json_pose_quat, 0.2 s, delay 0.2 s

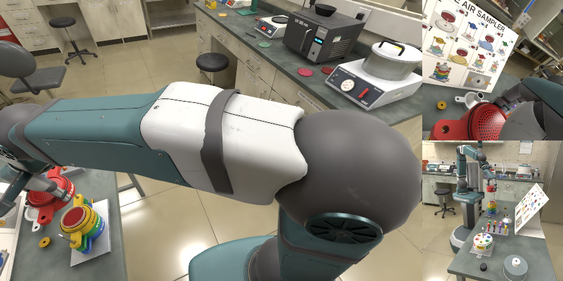R 275 477 1036, 0 0 -100, 44 90 0, 72, tips 14 5 125, 21 92 128, 4 92 125. Base. Head -10 48. Camera 18 160 1427, 66 -12 -74, -17 -98 0
{"arm": {"position": [0.275, 0.477, 1.036], "rotation": [0.001, -0.226, -0.974, -0.002], "gripper": 0.072, "thumb": [0.014, 0.005, 0.125], "index": [0.021, 0.092, 0.128], "middle": [0.004, 0.092, 0.125]}, "base": [0.000, 0.000, 0.000], "head": [-0.174, 0.838]}

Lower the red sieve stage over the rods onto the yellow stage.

{"arm": {"position": [0.269, 0.481, 1.019], "rotation": [0.001, -0.219, -0.976, -0.002], "gripper": 0.057, "thumb": [0.016, 0.046, 0.118], "index": [0.019, 0.073, 0.129], "middle": [0.006, 0.073, 0.123]}}
